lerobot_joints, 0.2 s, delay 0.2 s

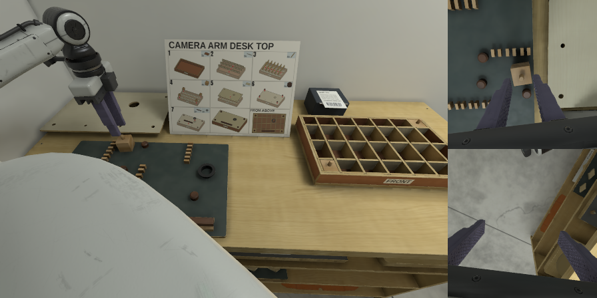R joints 128 82 -110 123 -76 102 -107, 335 -367 161, 0 0 -100, 53 85 0, 128. L joints 109 110 -97 104 87 -102 -50, 261 586 96, 0 0 -100, 71 71 0, 37. Torso joints 357. Base. Head 41 46. Camera 130 53 467, 52 46 -72, 66 -75 0
{"right_j1.pos": 127.9, "right_j2.pos": 82.4, "right_j3.pos": -110.0, "right_j4.pos": 123.0, "right_j5.pos": -76.2, "right_j6.pos": 101.9, "right_j7.pos": -106.5, "right_grip.pos": 100, "left_j1.pos": 109.2, "left_j2.pos": 109.6, "left_j3.pos": -96.8, "left_j4.pos": 104.4, "left_j5.pos": 86.7, "left_j6.pos": -102.4, "left_j7.pos": -50.2, "left_grip.pos": 29, "t1.pos": 356.7, "forward.pos": 0.0, "left.pos": 0.0, "turn_left.pos": 0.0, "pan.pos": 41.3, "tilt.pos": 46.0}

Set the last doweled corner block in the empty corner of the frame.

{"right_j1.pos": 127.9, "right_j2.pos": 82.4, "right_j3.pos": -110.0, "right_j4.pos": 123.0, "right_j5.pos": -76.3, "right_j6.pos": 101.9, "right_j7.pos": -106.6, "right_grip.pos": 100, "left_j1.pos": 106.8, "left_j2.pos": 110.3, "left_j3.pos": -100.8, "left_j4.pos": 105.1, "left_j5.pos": 85.5, "left_j6.pos": -96.6, "left_j7.pos": -49.1, "left_grip.pos": 29, "t1.pos": 356.7, "forward.pos": 0.0, "left.pos": 0.0, "turn_left.pos": 0.0, "pan.pos": 41.3, "tilt.pos": 46.0}
